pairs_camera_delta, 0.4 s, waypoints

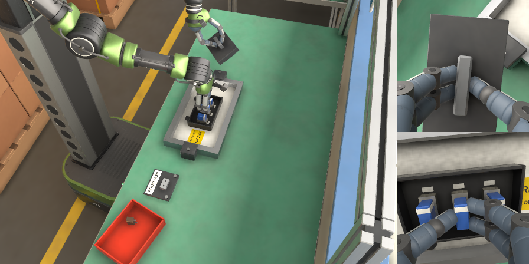R 26 -99 1392, 3 65 76, -31 73 -61, 8, tips 0 -14 144, 12 12 146, -12 11 146. L 73 -352 1464, 64 61 46, -75 62 22, 8, tips 0 13 145, 12 -12 146, -12 -12 146. Camera 1114, -5 -60 -80

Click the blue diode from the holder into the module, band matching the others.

R: position x=-1 y=+4 z=+5 rotation rx=+0.0 ry=-0.2 rz=+0.1 grip=-8 thumb thumb_x=+0 thumb_y=+19 thumb_z=-9 index index_x=+0 index_y=-18 index_z=-9 middle middle_x=+0 middle_y=-18 middle_z=-8 | L: position x=+1 y=+0 z=+0 grip=-8 thumb thumb_x=+0 thumb_y=-20 thumb_z=-9 index index_x=+0 index_y=+19 index_z=-9 middle middle_x=+0 middle_y=+19 middle_z=-9
